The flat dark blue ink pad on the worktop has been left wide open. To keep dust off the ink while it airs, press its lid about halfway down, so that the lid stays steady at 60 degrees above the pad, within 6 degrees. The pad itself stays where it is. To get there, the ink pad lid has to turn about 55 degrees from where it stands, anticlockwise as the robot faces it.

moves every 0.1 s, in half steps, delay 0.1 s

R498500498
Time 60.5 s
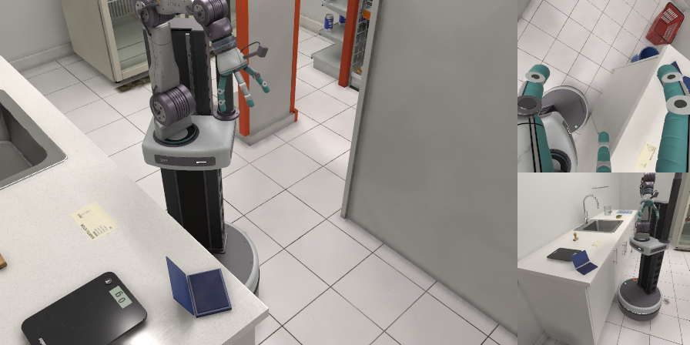C540 R491662519537586464429502430119t500431623i559534623m441534623e430628577

R493502485498502500500
R488506462496506501500
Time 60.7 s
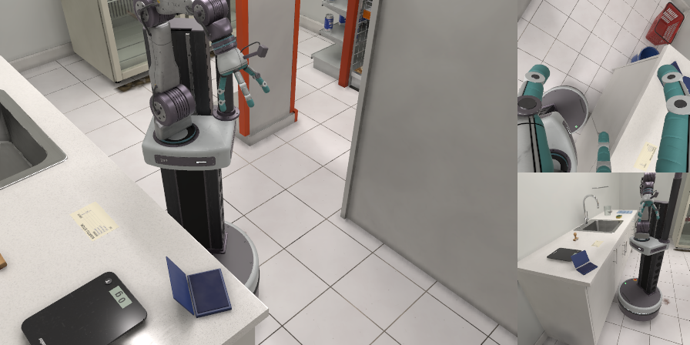C540 R491663518537586464428501430119t500431623i559534623m441534623e430628577

R484512434492508502500
R478516411489508505500
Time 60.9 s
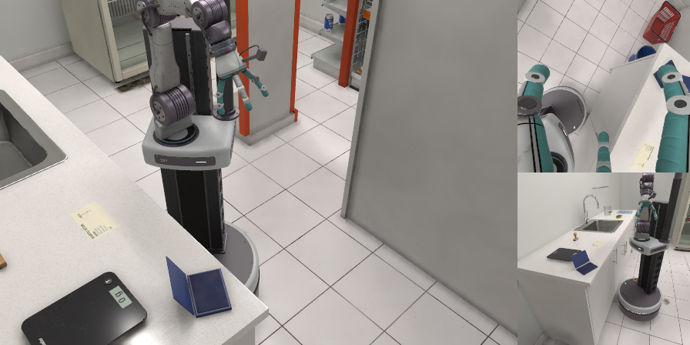C540 R490664512535585461426499432119t500431623i559534623m441534623e432628575

R473518395487508505500
R470520390487508507500
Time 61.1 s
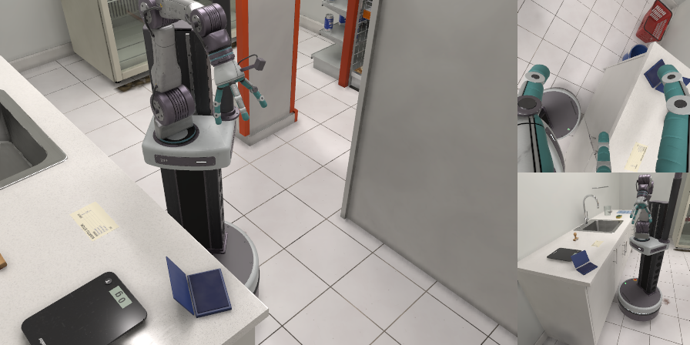C540 R488666502532584456425495434119t500431623i559534623m441534623e436628571

R470522390487506507500
R472524389487502507500
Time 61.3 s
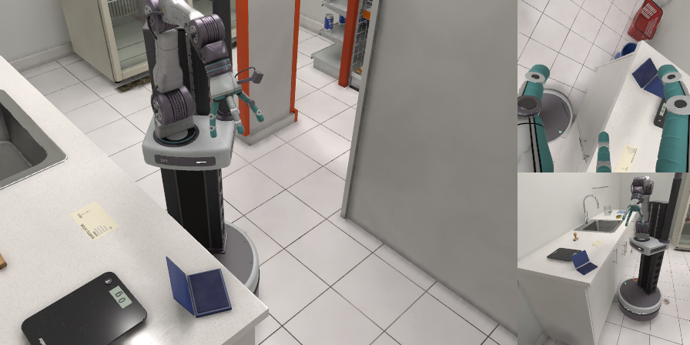C540 R485668490529583453424490436119t500431623i559534623m441534623e439629565

R472524391488500509500
R472526391488498509500
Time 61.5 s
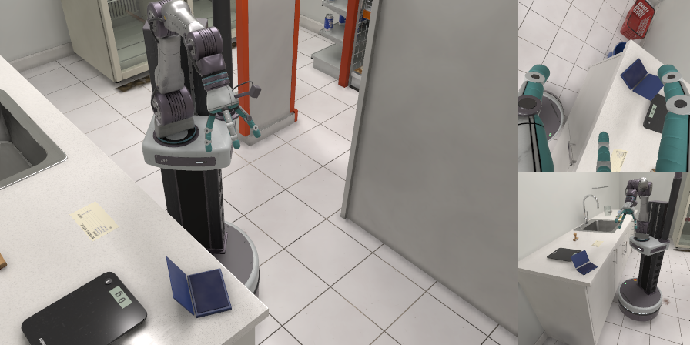C540 R483670479526582449424485437119t500431623i559534623m441534623e442630558

R473526393488498509500
R473526393488496511500
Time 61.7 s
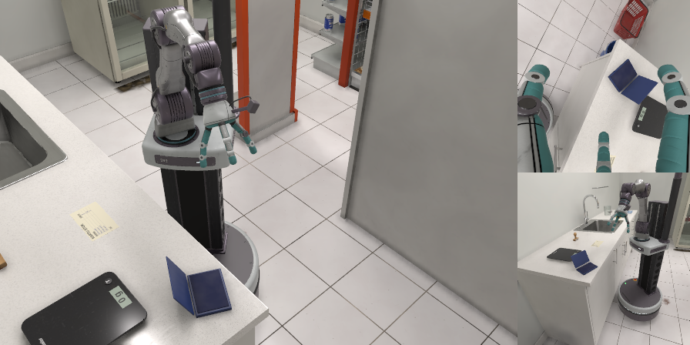C540 R481673468524581446425480437119t500431623i559534623m441534623e444632551

R473528395490496510500
R473532397490494510500
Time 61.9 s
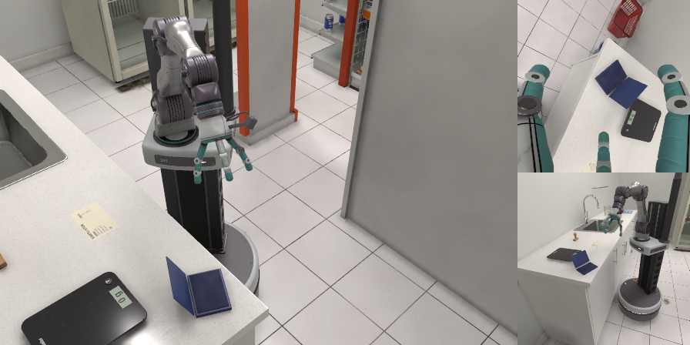C540 R479676457521580444427475436119t500431623i559534623m441534623e446636542

R473534397490494510500
R472536398490492512500
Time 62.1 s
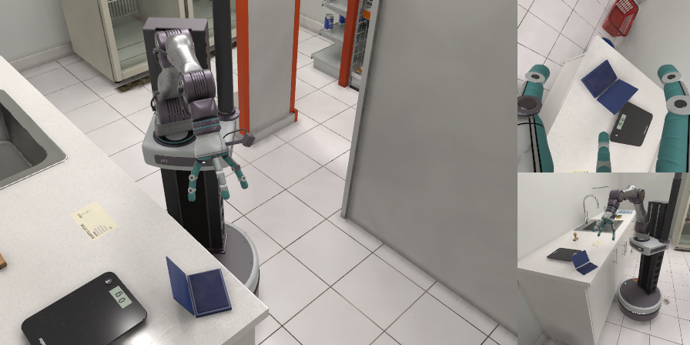C540 R477680447519579442429470436119t500431623i559534623m441534623e447641533

R470538400490492512500
R469542404490492512500
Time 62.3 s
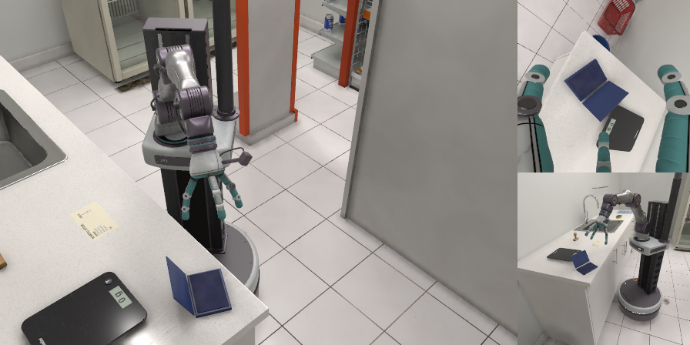C540 R474684436517578440433465435119t500431623i559534623m441534623e448648524

R465546415490492512500
R462548430492494510500
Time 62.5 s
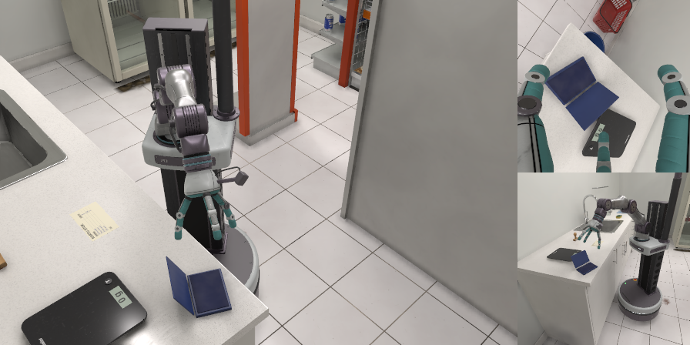C540 R471689427515578439437460434119t500431623i559534623m441534623e449657516

R467542452493496508500
R472532473497498505500
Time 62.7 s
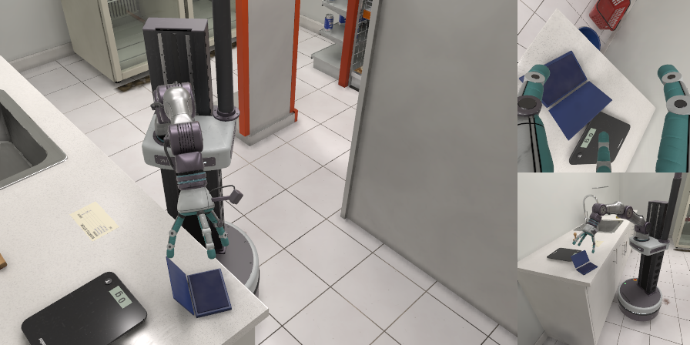C540 R468694421514577437439457434119t500431623i559534623m441534623e448664511

R481518490498498502500
R489508498
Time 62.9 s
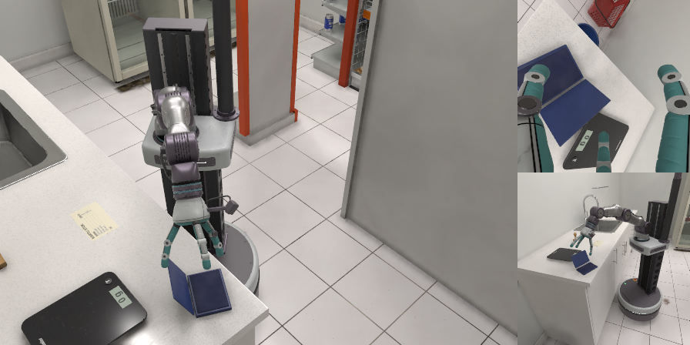C540 R466696419513577437440456434119t500431623i559534623m441534623e447665510

R494500501498500500500
hold
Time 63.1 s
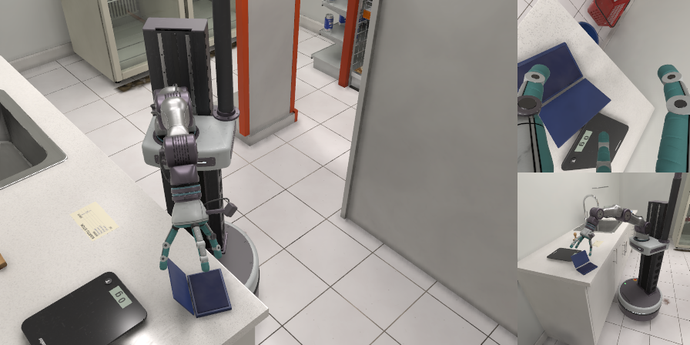C540 R466696419513576437440455434119t500431623i559534623m441534623e447665510

hold
hold
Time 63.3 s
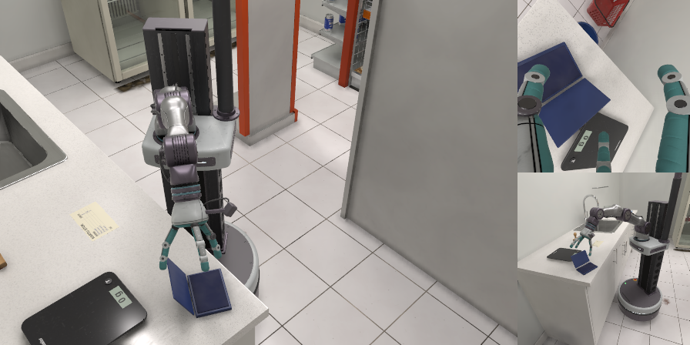C540 R466696419513576437440455434119t500431623i559534623m441534623e447665510

hold
R497498503
R495498503
hold
R495498503
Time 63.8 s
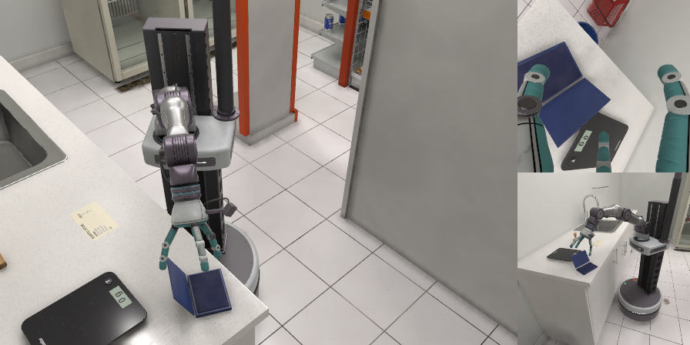C540 R466696419513576437440455434119t500431623i559534623m441534623e447664511

hold
hold
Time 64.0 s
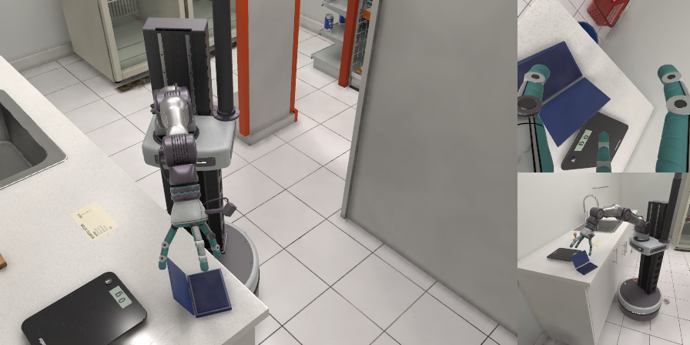C540 R466696419513576437440455434119t500431623i559534623m441534623e447664511

R490518500
R483540498500502500500
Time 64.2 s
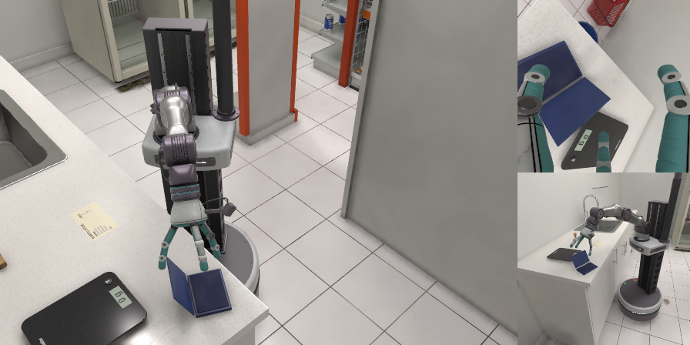C540 R465696419513576437440455434119t500431623i559534623m441534623e447664511

R481552498500504500500
R483552498
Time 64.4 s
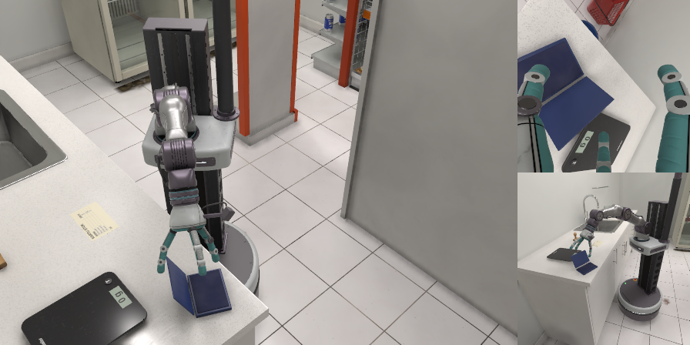C540 R464702419512576437439455434119t500431623i559534623m441534623e446663511

R485544499498502498500
R490534500
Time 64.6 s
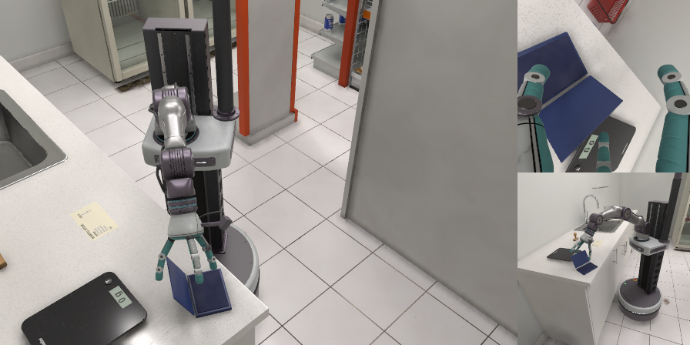C540 R462707418511576436439455435119t500431623i559534623m441534623e445663511

R497518505
R505508505500498500500
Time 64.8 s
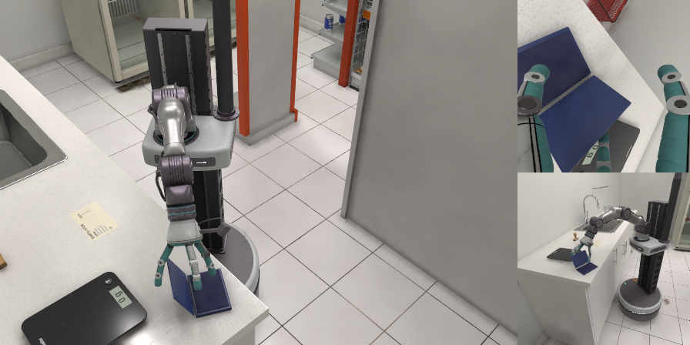C540 R462711418511576436438455436119t500431623i559534623m441534623e445663511

R510496508
R514488509502496500500
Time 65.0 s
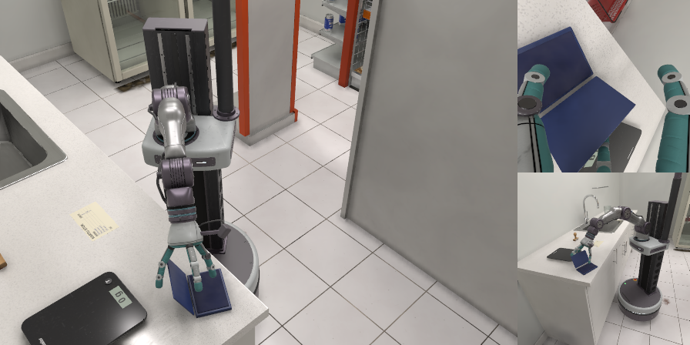C540 R463711418512576436439455435119t500431623i559534623m441534623e446662511

R516484509
R518484508502496500500
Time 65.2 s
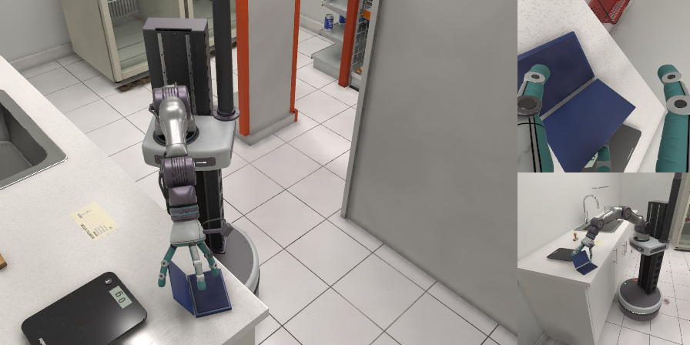C540 R465710419512576436439455434119t500431623i559534623m441534623e447662512

R521484510502496500500
R525484513502494502500
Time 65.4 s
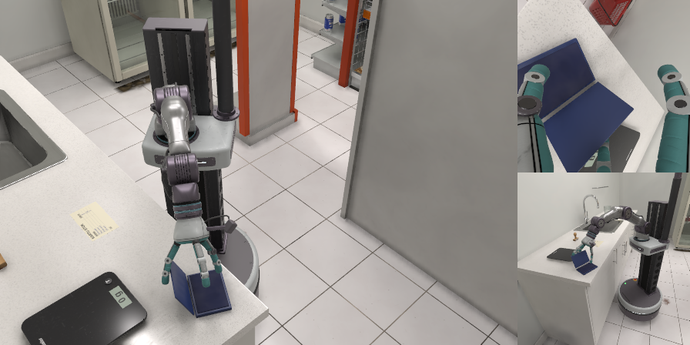C540 R467708420513577437440456433119t500431623i559534623m441534623e447662512

R530486514502492502500
R532488516502492500500
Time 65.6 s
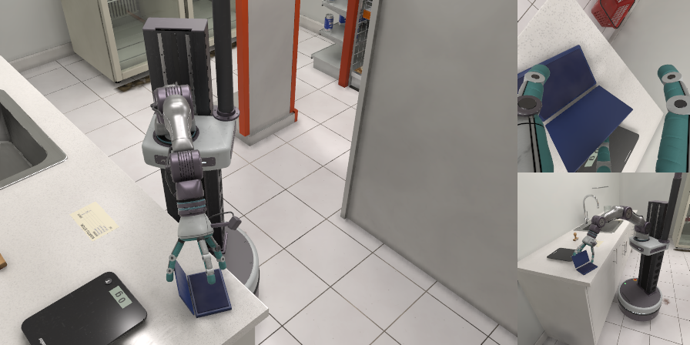C540 R470707421514577438442456431119t500431623i559534623m441534623e449662512

R534492517502494500500
R536496517502492500500
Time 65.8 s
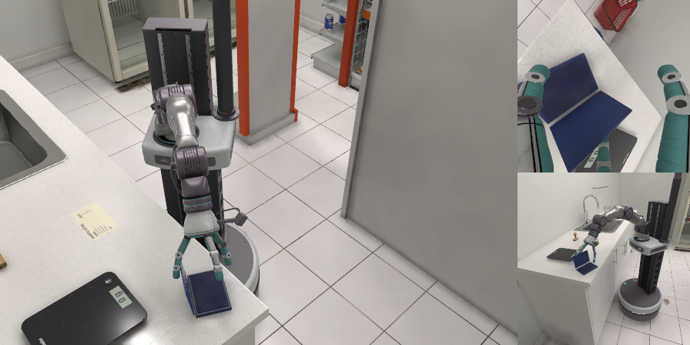C540 R474706423516578439444456430119t500431623i559534623m441534623e450662513

R536500517504492501500
R534504517504492501500
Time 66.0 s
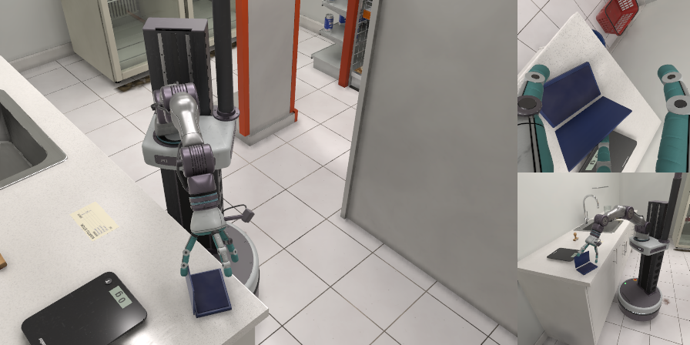C540 R478706424517578440446457428119t500431623i559534623m441534623e452662513

R530506514502494500500
R523506511502496500500
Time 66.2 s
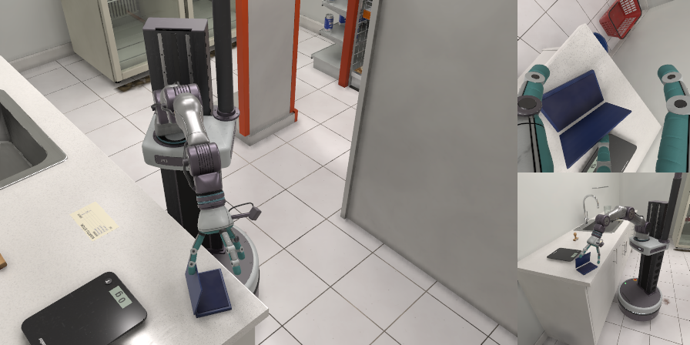C540 R481707426518579442448458426119t500431623i559534623m441534623e453662514

R512504508
R503502505
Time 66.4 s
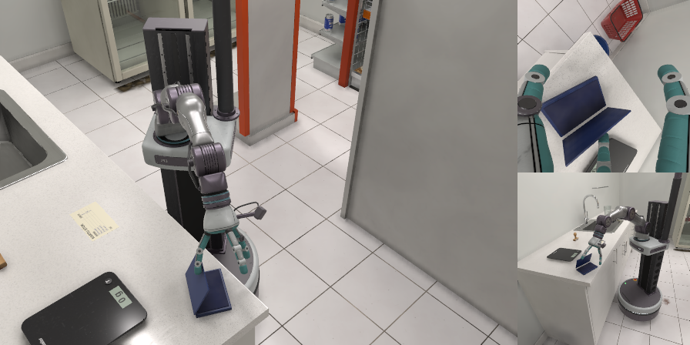C540 R484707427519580443449458425119t500431623i559534623m441534623e454663513

hold
hold
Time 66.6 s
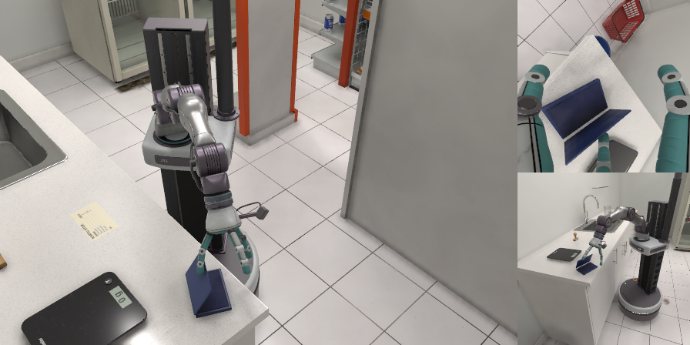C540 R484708427519580443449458425119t500431623i559534623m441534623e454663514

R492480500
R485458497
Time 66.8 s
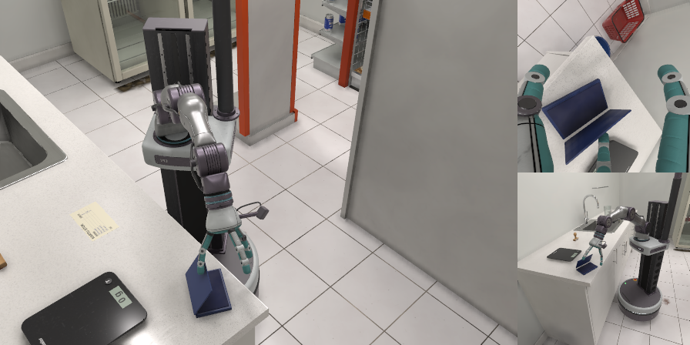C540 R484707427519580443449458425119t500431623i559534623m441534623e454663514

R486434503
R490420512
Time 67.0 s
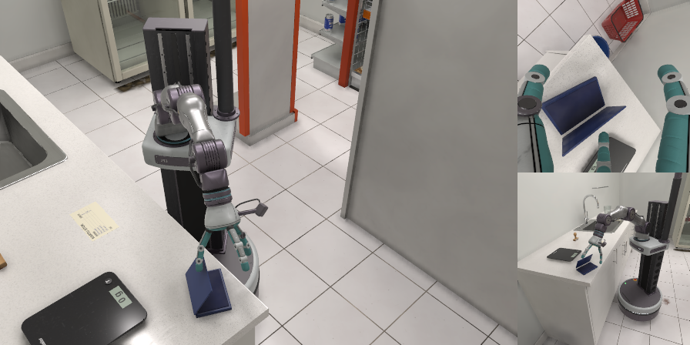C540 R483702426519580443449458425119t500431623i559534623m441534623e454663513

R495414526
R496418538
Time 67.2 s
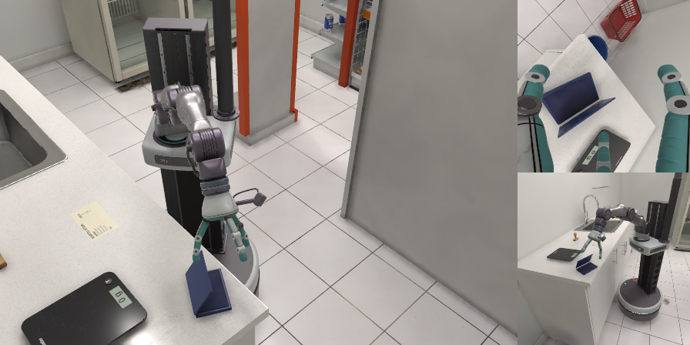C540 R482693428519580443449458425119t500431623i559534623m441534623e454663514

R493430544500498500500
R491442545502498502500
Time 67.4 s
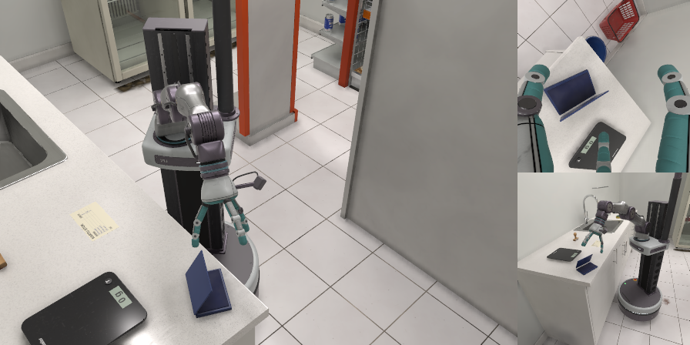C540 R482685432519580443449458425119t500431623i559534623m441534623e453658517

R492460537504498501500
R493476526
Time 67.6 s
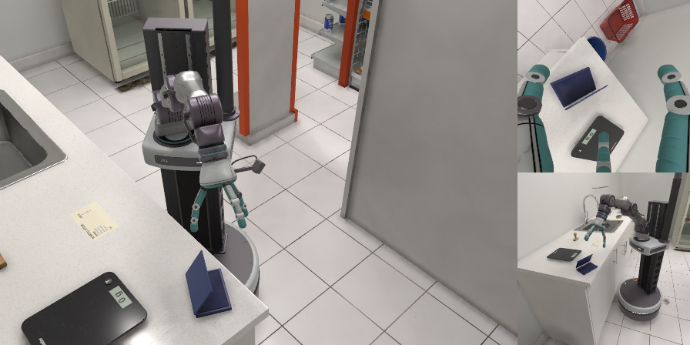C540 R482680437519580444450459424119t500431623i559534623m441534623e453655519

R495490513
R495496507
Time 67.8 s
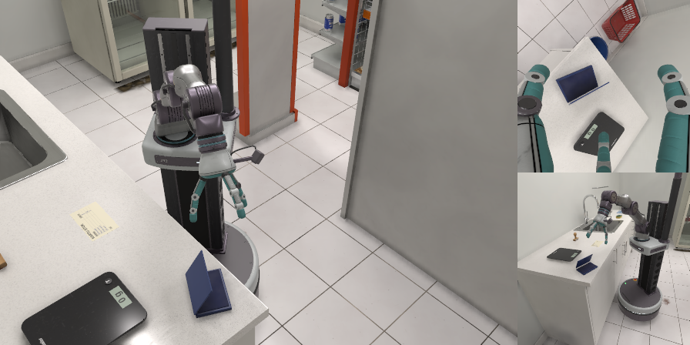C540 R481678439519581444450459423119t500431623i559534623m441534623e453653521

hold
hold
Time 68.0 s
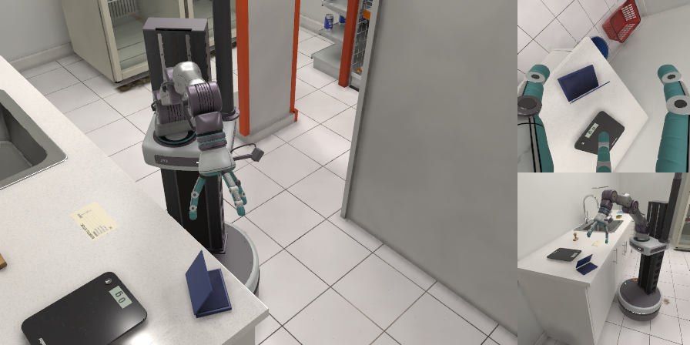C540 R481678439519581445450459423119t500431623i559534623m441534623e452653521

hold
hold
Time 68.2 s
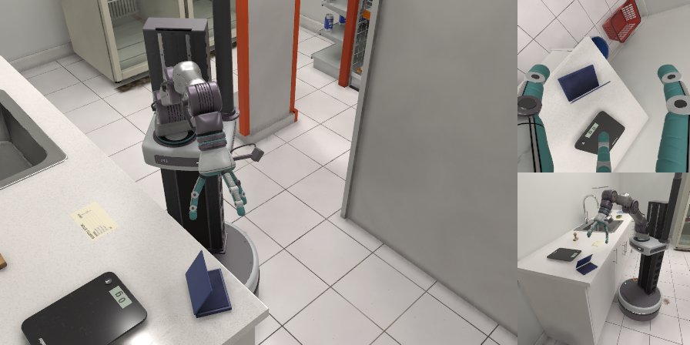C540 R481678439519581445450459423119t500431623i559534623m441534623e452653521

hold
hold
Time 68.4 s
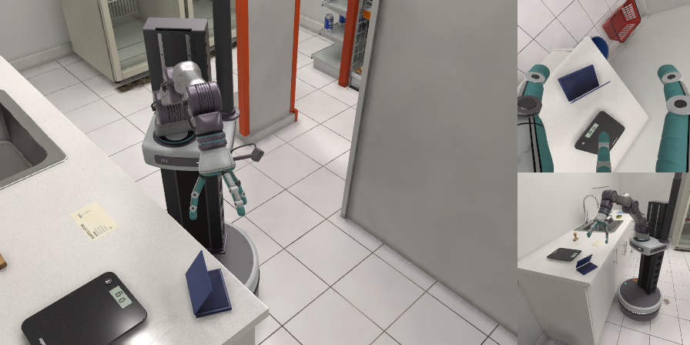C540 R481678439519581445450459423119t500431623i559534623m441534623e453653521

hold
hold
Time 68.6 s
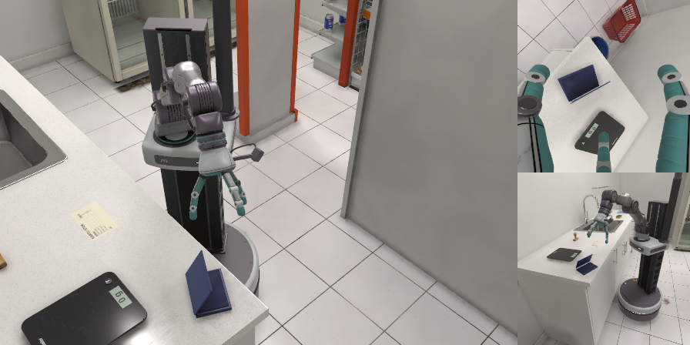C540 R481678439519581445450459423119t500431623i559534623m441534623e453653521

hold
hold
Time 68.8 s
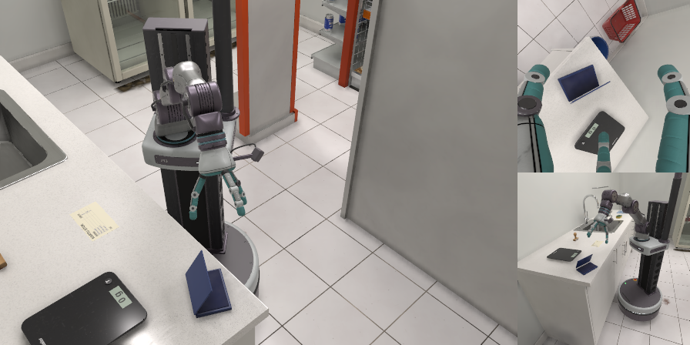C540 R481678439519581445450459423119t500431623i559534623m441534623e453653521

done
